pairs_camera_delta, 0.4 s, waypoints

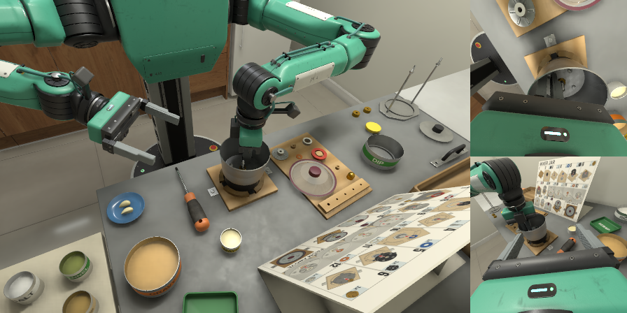R -147 -38 523, 92 38 8, -23 71 -67, 110. L 29 1 662, -6 67 74, -3 74 -67, 8. Base. Camera 550, 6 -67 -74

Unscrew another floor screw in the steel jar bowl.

R: position x=+0 y=+0 z=+0 | L: position x=+0 y=+0 z=+1 rotation rx=+2.7 ry=-35.1 rz=-39.0 grip=-8 | base forward=+0 left=+0 turn_left=+0.0
